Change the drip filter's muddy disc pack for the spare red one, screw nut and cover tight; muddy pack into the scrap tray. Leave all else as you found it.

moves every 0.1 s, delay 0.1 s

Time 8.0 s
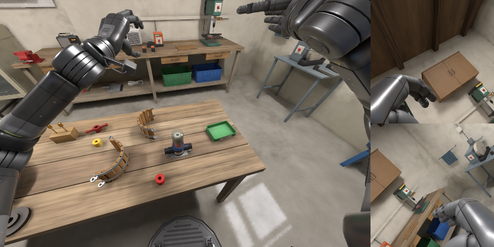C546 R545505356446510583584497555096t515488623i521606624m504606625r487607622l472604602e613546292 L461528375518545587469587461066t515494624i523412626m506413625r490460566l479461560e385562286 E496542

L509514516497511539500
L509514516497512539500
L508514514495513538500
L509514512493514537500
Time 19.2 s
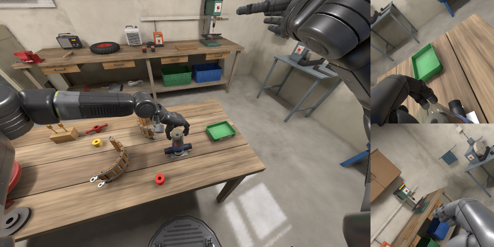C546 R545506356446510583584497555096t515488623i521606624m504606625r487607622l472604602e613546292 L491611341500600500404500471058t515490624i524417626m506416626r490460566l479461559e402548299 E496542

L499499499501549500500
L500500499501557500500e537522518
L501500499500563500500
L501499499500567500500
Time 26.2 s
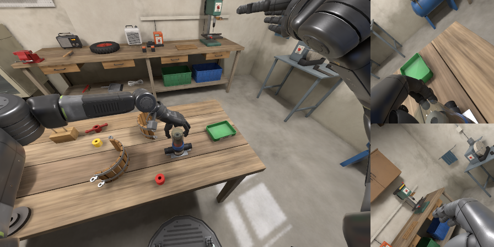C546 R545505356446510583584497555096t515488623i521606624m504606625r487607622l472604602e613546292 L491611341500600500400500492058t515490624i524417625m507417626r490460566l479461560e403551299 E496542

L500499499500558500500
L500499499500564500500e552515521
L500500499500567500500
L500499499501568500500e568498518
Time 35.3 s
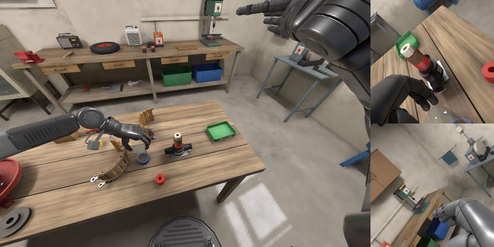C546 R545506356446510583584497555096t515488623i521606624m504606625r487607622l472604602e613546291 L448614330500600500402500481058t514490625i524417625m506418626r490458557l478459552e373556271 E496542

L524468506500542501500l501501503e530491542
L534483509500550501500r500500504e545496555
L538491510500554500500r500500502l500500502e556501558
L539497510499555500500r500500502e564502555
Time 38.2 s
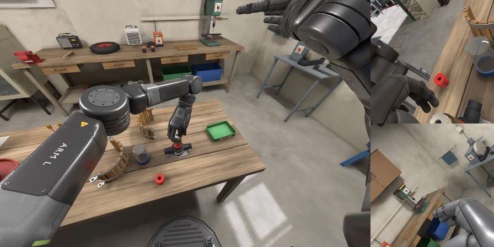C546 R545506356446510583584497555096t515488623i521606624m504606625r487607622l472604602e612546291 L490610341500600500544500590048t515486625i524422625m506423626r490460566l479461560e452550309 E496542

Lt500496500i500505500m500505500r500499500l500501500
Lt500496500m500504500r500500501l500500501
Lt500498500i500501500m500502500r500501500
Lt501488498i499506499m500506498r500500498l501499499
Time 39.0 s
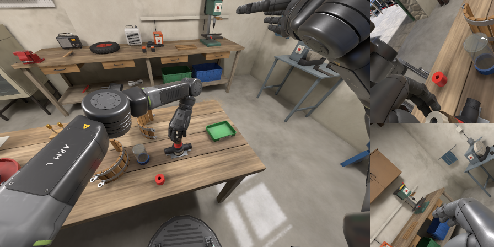C546 R545506356446510583584497555096t515488623i521606624m504606625r487607622l472604602e612546291 L490612341500600500544500590029t515476624i524433626m506433625r490460566l479461560e452552309 E496542

Li500505500m500505500
Lt500498500i500502500m500501500
Lt501491498i499504498m500503498r500500499l500500499
Lt501484496i499507497m500506497r500500497l500500497
Lt502480495i499510497m500509496l501500497
Lr500500497
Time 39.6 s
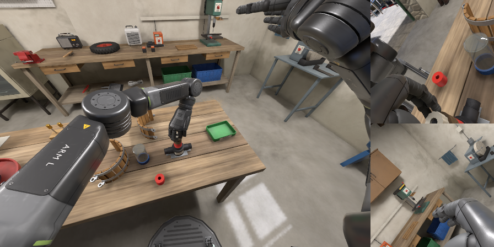C546 R545506356446510583584497555096t515488623i521606624m504606625r487607622l472604602e612546291 L490612341500600500544500590023t515474624i524435625m506435625r490460564l479461557e452552309 E496542

L499498499501492500500i498511497m499510496r500500497l501499497
L499498499501479500500
L499499499500462499500r500500497l500500498
L499499499500446499500r500500497l500500498e465506502
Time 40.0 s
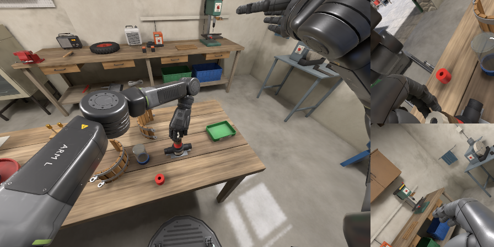C546 R545506356446510583584497555096t515488623i521606624m504606625r487607622l472604602e612546291 L490612341500600500523500597023t515473624i524435625m506436625r490460561l479460555e448553309 E496542

L499499499500436499500
L499498499500433500500e438500495
L499499499500432499500t501482495r500499498l500499498
L499498499500431499500e430494484
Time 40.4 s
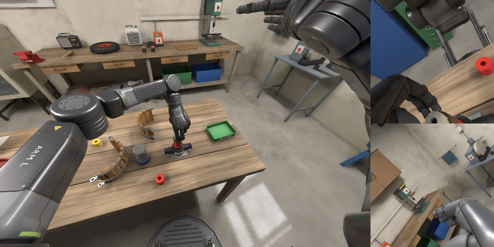C546 R545505356446510583584497555096t515488623i521606624m504606625r487607622l472604602e612546291 L491612341499600501442499582023t515473624i524435625m506436625r490460558l479460553e427554308 E496542

L499499499500433499500
L499499499500435499500r499499499l500499499e446480479
L499499499500440499500
L499498499501449499500
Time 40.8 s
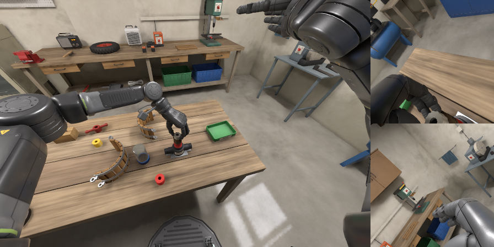C546 R545505356446510583584497555096t515488623i521606624m504606625r487607622l472604602e613546291 L491612341499600500402499521023t515473624i524436625m506436625r490459557l478459551e411551303 E496542

L499498499501457499500r500498499e488462488
L499499499501462499500
L499499499500466500500e516443493
L499499499500472500500
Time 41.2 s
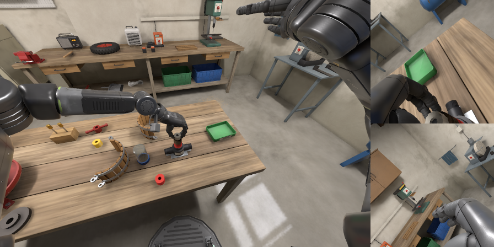C546 R545506356446510583584497555096t515488623i521606624m504606625r487607622l472604602e613546291 L491612341500600500408500461023t515473624i524436625m506436625r490457556l478458551e406533298 E496542

L499499499500477500500e534446494
L499499499500479500500e534457494
L498499498500480500500e526472496
L499499498499480500500
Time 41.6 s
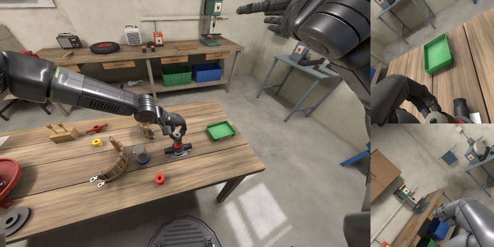C546 R545505356446510583584497555096t515488623i521606624m504606625r487607622l472604602e612546291 L491611341500600500423500437023t514473624i524436625m505435625r490457556l478458551e417515296 E496542

L499499498499478500500e489515504
L499499499500467500500
L498499499500456500500
L499499499501446500500
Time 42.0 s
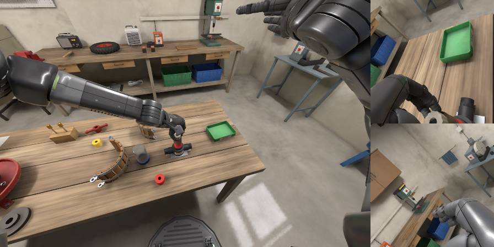C546 R545506356446510583584497555096t515488623i521606624m504606625r487607622l472604602e613546291 L491612341500600500445500416023t514473624i524436625m505435625r490457556l478458551e415520297 E496542

L499499499500439500500e537507515
L499499499501434500500e540519519
L499499499500431500500e542532521
L498499499500431500500
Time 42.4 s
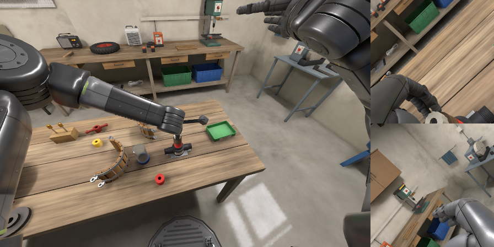C546 R545506356446510583584497555096t515488623i521606624m504606625r487607622l472604602e612546291 L491612341500600500521500402023t514473624i524436625m505436625r490457556l478458551e425524302 E496542

L498499499499431500500
L499499498500435500500
L500498498500443500500e532528507
L500499498500460500500e517528505
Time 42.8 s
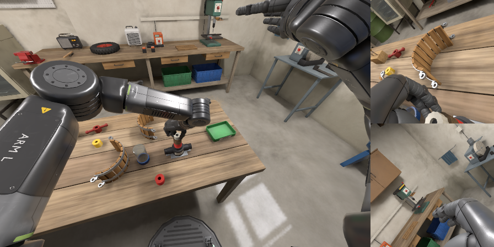C546 R545506356446510583584497555096t515488623i521606624m504606625r487607622l472604602e612546291 L490612341500600500591500459023t514473624i524436625m505436625r490457556l478458551e443538308 E496542

L499499498500478500500
hold
L500499498500499500500
hold
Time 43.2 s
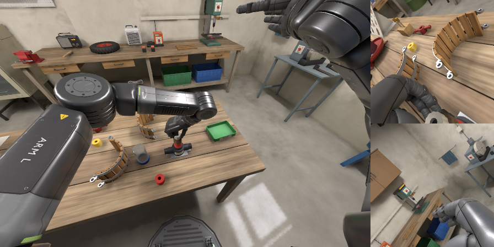C546 R545505356446510583584497555096t515488623i521606624m504606625r487607622l472604602e612546291 L490611341500600500598500478023t514474624i524436625m505436625r490457556l478458551e445542309 E496542

hold
Lt502485496i499509498m500507498e500506501
Lt501494499i499503499m500503499
Lt500501500i500499500m500499500
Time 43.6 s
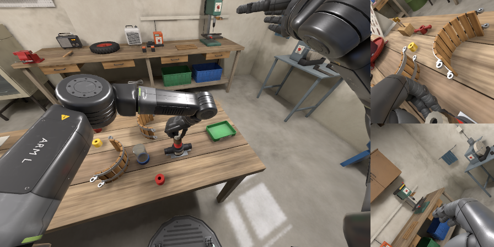C546 R545505356446510583584497555096t515488623i521606624m504606625r487607622l472604602e612546291 L491611341500600500598500478023t515474624i524435626m505435625r490457556l478458551e445544309 E496542

L499499499500503499500
L499499499500514499500t500502500i500499500m500499500
L499499499500529500500t500503500i500499500m500498500
L499499499500547500500t500505500i500495500m500495500r500501501l500500501
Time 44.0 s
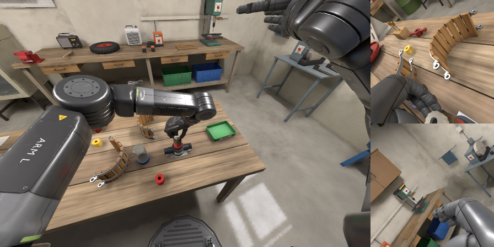C546 R545505356446510583584497555096t515488623i521606624m504606625r487607622l472604602e612546291 L490611341500600500593500462028t515476624i524433626m505433626r490457556l478458551e442543309 E496542

L499499499500559500500t500503500i500495499m500494499r500502504l500501504
L498499499500565500500m501496500l500501503
L499499499501568500500i500499500m501499500r500501506l501502505
L499499499500568500500r500501505l500500503
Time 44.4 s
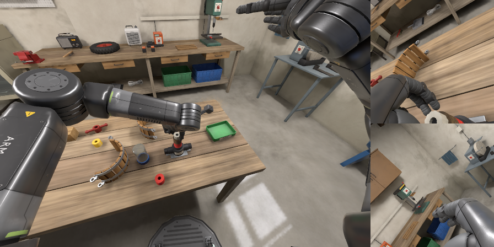C546 R545505356446510583584497555096t515488623i521606624m504606625r487607622l472604602e612546291 L490612341500600500538500407036t514479624i524428625m506428625r490459560l478460555e425539307 E496542

L499499499500568499500r500501504l500500503e443499481
L499498499500562499500r500500502l500500502
L499498499501556499500r500500502e464497483
L499498499500549499500r500500502
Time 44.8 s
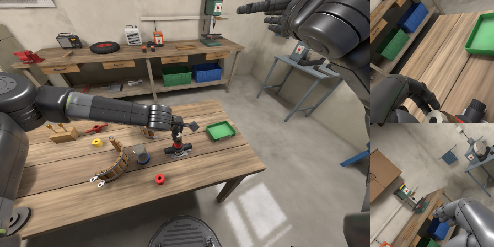C546 R545505356446510583584497555096t515488623i521606624m504606625r487607622l472604602e613546291 L491612340499600500466499406036t514479624i524428625m506428625r490460564l478460558e410538302 E496542

L499499500500543499500l501500501
L499498501500538499500
L499499501500535499500
L499498501501535499500l500501501
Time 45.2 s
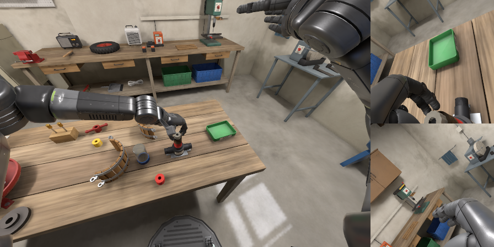C546 R545505356446510583584497555096t515488623i521606624m504606625r487607622l472604602e613546291 L491611340500600500421500438036t514479624i524428625m506428625r490460566l479460559e403537298 E496542

L500499500501536500500e493539502
L499499499500538500500
L498500498500540500500
L499499499500547500500
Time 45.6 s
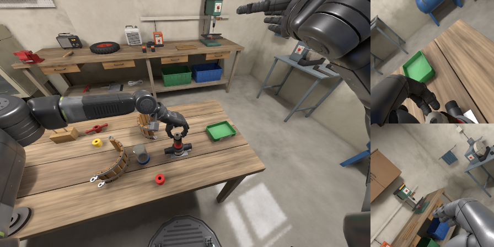C546 R545506356446510583584497555096t515488623i521606624m504606625r487607622l472604602e613546291 L491611341500600500401500487036t514479624i524428625m506428625r490460566l478461560e402552299 E496542

L500499499501553500500
L501499499500560500500e546516520
L500500499500565500500
L500499499500568500500
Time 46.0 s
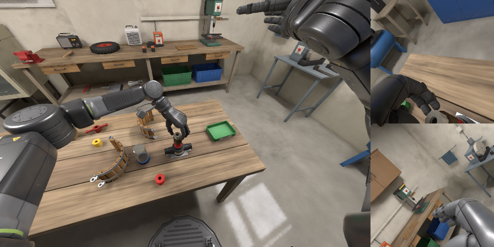C546 R545506356446510583584497555096t515488623i521606624m504606625r487607622l472604602e613546291 L491612341500600500418500557036t514479624i524428625m506428625r490460566l478461560e417559305 E496542

L500499499501569500500e571497516
L499499499501569501500
L499499499501568501500
L498498499501563501500e553486501
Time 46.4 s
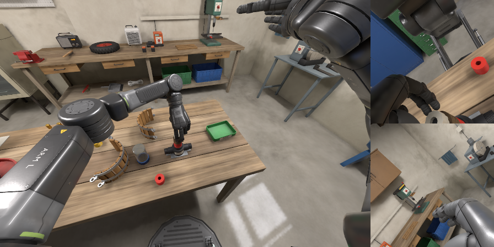C546 R545505356446510583584497555096t515488623i521606624m504606625r487607622l472604602e612546291 L491611340502600500491500600036t514479624i524428625m506428625r490460566l478461560e441558309 E496542

L498498499501555501500e540479499
L497498500502537502500
L498499499501519501500
hold
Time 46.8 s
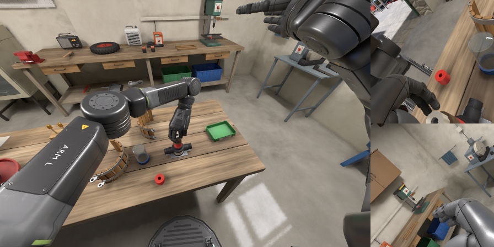C546 R545506356446510583584497555096t515488623i521606624m504606625r487607622l472604602e612546291 L490612341501600500542500591036t514479624i524428625m506428625r490460566l478461560e450553309 E496542

hold
hold
Lt501497500i500504500m500503500
Lt501495500i500505500m500505500
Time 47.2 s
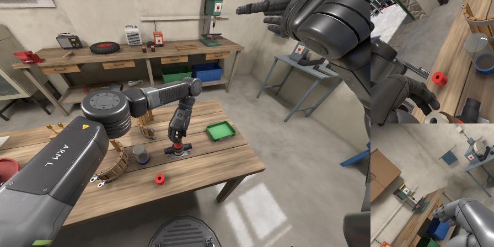C546 R545506356446510583584497555096t515488623i521606624m504606625r487607622l472604602e612546291 L490612341501600500544500590035t514479624i524429625m506428625r490460566l478461560e451553309 E496542

Li500505500m500505500
Lt500496500i500505500m500505500
Lt500501500i500505500m500505500
Lt500499500i499501500m500501500
Lt501490498i499504498m500503498r500500498l501499499
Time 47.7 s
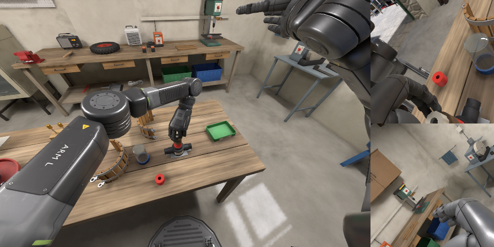C546 R545506356446510583584497555096t515488623i521606624m504606625r487607622l472604602e612546291 L490611341500600500544500590027t515476625i524435626m506434626r490460566l478461560e451553309 E496542

Lt501482496i498507498m499506497r500500497l501500497
L499499500500497500500t502479494i499509497m499509496l501500497
L499499499500485500500t501481494i499510497r500500497l501500497
L499499499500470500500t502481494i499512496m500510496r500500497l501500497
L499499499500452500500i498511497r500500497
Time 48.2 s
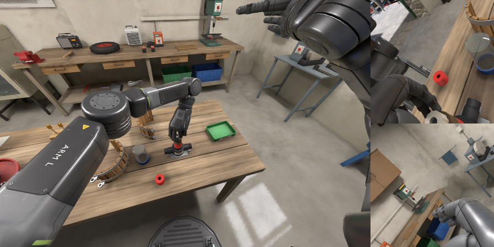C546 R545506356446510583584497555096t515488623i521606624m504606625r487607622l472604602e612546291 L490612341500600500534500594023t515472624i524435625m506434625r490460562l479461556e449554309 E496542

L499499499500440500500m500510497r500500497l500500498e456505500
L499499499500433500500
L499499499500432499500r500499497l500499498
L499499499500431499500
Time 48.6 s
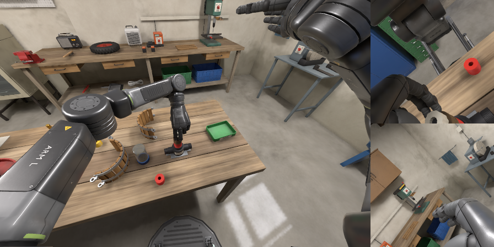C546 R545505356446510583584497555096t515488623i521606624m504606625r487607622l472604602e612546291 L491611341499600500460499592023t514472624i524435625m506435625r490460559l479461554e430556309 E496542

L499499499500432499500e431497481
L499499499500434499500r499499499l500499499
L499499499501437500500e451479479
L499499499501446499500
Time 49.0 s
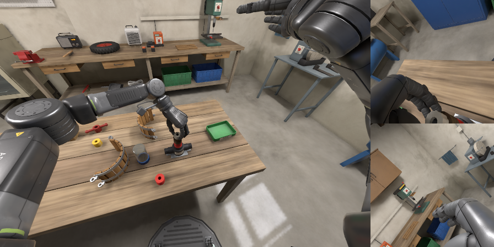C546 R545505356446510583584497555096t515488623i521606624m504606625r487607622l472604602e613546291 L491611341500600500404500528023t515472624i524435625m506435625r490459557l479459552e407553302 E496542

L499499499501455499500r500499499l500499499
L500499499500461499500e491466491
L500499499500464500500
L500499499500465500500
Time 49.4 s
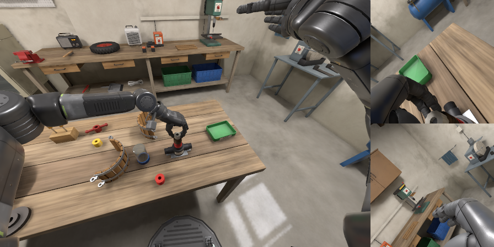C546 R545505356446510583584497555096t515488623i521606624m504606625r487607622l472604602e613546291 L491611341500600500405500470023t515473624i524435625m506435625r490458556l478458551e402541298 E496542

L499499498500467500500e507475498
L499499498500467500500e501498501
L499500498499466500500e497520503
L499499499500457500500e501535508
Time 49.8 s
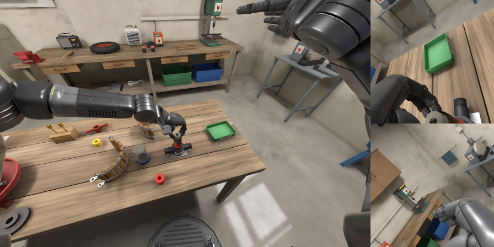C546 R545506356446510583584497555096t515488623i521606624m504606625r487607622l472604602e612546291 L491611341500600500422500437023t514473624i524435625m506435625r490458556l478458551e403535297 E496542

L499499499500447500500
L499499499500439500500
L499499500500434500500
L499499500500432500500e555506521
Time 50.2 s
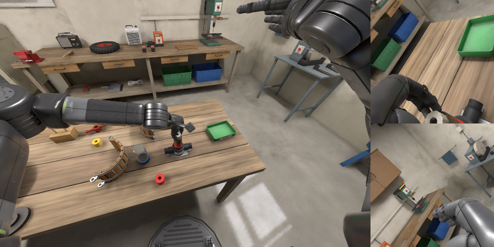C546 R545505356446510583584497555096t515488623i521606624m504606625r487607622l472604602e613546291 L491611341500600500484500401023t514473624i524435625m506435625r490458556l478458551e412545303 E496542

L499499499500431500500e560502518
L499499499500431501500e560502514
L499499499499432501500t504480494r500499499e560501510
L499499498499437501500e551497505
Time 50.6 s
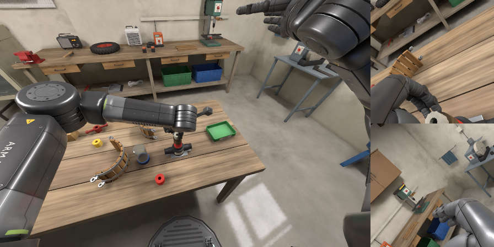C546 R545506356446510583584497555096t515488623i521606624m504606625r487607622l472604602e612546292 L491611341501600501566500425023t514473624i524436625m506435625r490458556l478458551e433546309 E496542

L499499498499446500500
L499499498499464500500
L499499498499482500500
hold
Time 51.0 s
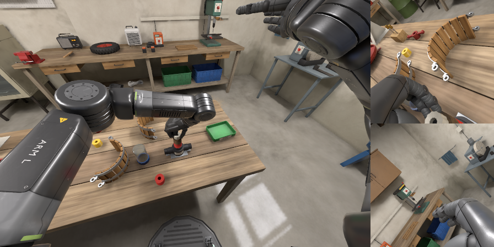C546 R545506356446510583584497555096t515488623i521606624m504606625r487607622l472604602e612546292 L490611341500600501596500474023t514473624i524436625m506435625r490457556l478458551e443547309 E496542

hold
hold
Lt503487497i499507498m500506498
Lt501497500i500502500m500501500
Lt500501500i500499500m500499500
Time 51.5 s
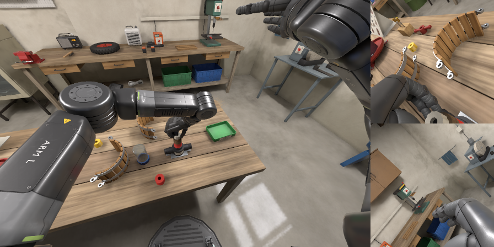C546 R545506356446510583584497555096t515488623i521606624m504606625r487607622l472604602e612546291 L490611341500600500598500478024t515474624i524435626m506435625r490457556l478458551e444547309 E496542

L500499499500503500500t500501500i500499500m500499500e500494499
L500499499500514500500t500502500i499498500m500498500e498482498
L499499499500529500500t500502500i500498500m500498500
L499499499500546500500t500504500i500494500m500495500r500501502l500501501e475478496
L498499499500559499500t500502500m500495500r500502506l501503503
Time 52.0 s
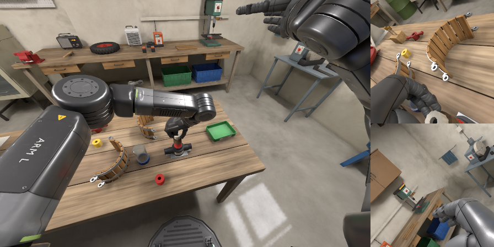C546 R545506356446510583584497555096t515488623i521606624m504606625r487607622l472604602e612546291 L490611341500600500590500456029t514476624i524432626m506432626r490457556l478458551e439541309 E496542

L499499499500566499500i499497500m500497500r500501504l500501504
L498499499500567500500r500501503l500501503
L499499499501567500500r500501505l500499504
L499499499501567500500l501501504e445499482
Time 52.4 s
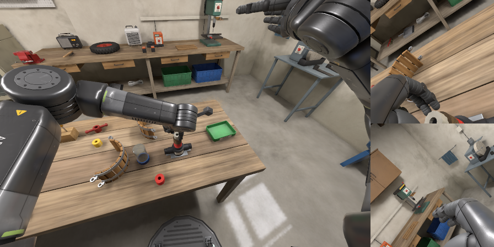C546 R545505356446510583584497555096t515488623i521606624m504606625r487607622l472604602e612546291 L491611341500600499527500404035t514478624i523428626m506428626r490459561l478460555e420537305 E496542

L499499499500562499500r500500504l501501504
L499498499500556499500e463497484
L499499499500550499500
L499498500500543499500
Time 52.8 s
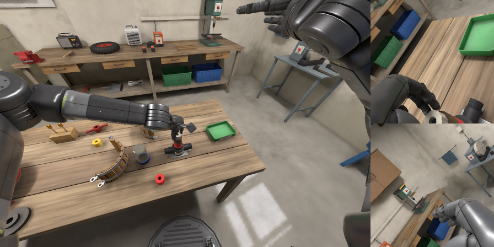C546 R545505356446510583584497555096t515488623i521606624m504606625r487607622l472604602e613546291 L491611340499600500451499413035t514478624i523428626m506428626r490460566l479461559e406536299 E496542

L499499501500537499500
L500498501501534499500
L500499500501534499500e491525500
L499499500501536500500e491543502
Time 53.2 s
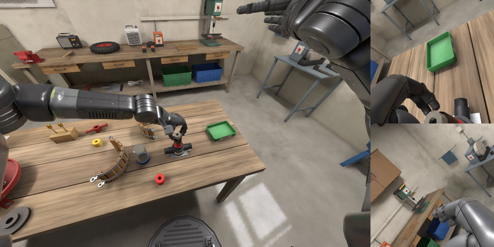C546 R545505356446510583584497555096t515488623i521606624m504606625r487607622l472604602e613546291 L491611341500600500416500446035t514478624i523428626m506428626r490460566l479461559e402539298 E496542

L498499499500538500500
L498500499500540500500
L499499499500546500500
L500499499500553500500
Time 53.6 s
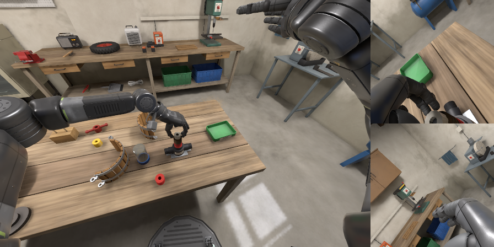C546 R545506356446510583584497555096t515488623i521606624m504606625r487607622l472604602e613546291 L491611341500600500401500486035t514478624i523428626m506428626r490460566l479461559e402551299 E496542

L501499499501560500500
L500499499501565500500e557509522
L500499499501567500500
L500498499500569501500
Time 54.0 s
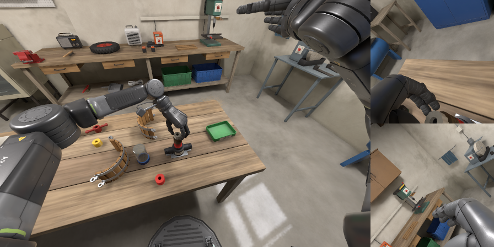C546 R545505356446510583584497555096t515488623i521606624m504606625r487607622l472604602e613546291 L491611341501600500423500564035t514478624i523428626m506428626r490460566l479461559e422559307 E496542

L500499499500569501500e573493510
L499499499501568501500
L498498499501564501500e554484501
L498499499501556501500e541480499
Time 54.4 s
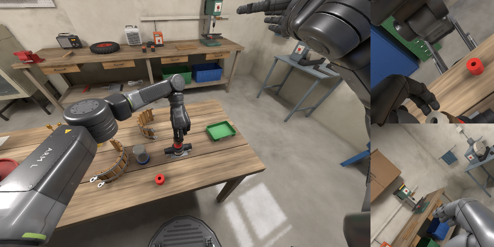C546 R545506356446510583584497555096t515488623i521606624m504606625r487607622l472604602e612546291 L491611340502600500489501599035t514478624i523428626m506428626r490460566l479461559e441558309 E496542

L498498500501540502500
L498498500501521501500
hold
hold
